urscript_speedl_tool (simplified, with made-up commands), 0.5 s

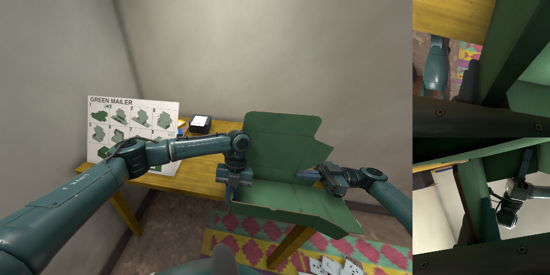R 341 403 335, -97 13 20, -20 1 -98, 3. L 82 442 255, -7 92 -39, 98 0 -18, 10. Base. Camera 1243, 0 58 82, 100 0 0

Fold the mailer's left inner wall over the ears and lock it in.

right: speedl(in_tool([0.000, 0.000, 0.000, -0.01, 0.00, -0.01]), a=5)
right: rq_move(214)
left: speedl(in_tool([0.000, -0.001, 0.001, 0.00, 0.01, 0.01]), a=5)
left: rq_move(255)
set_base([0.000, 0.000, 0.000])
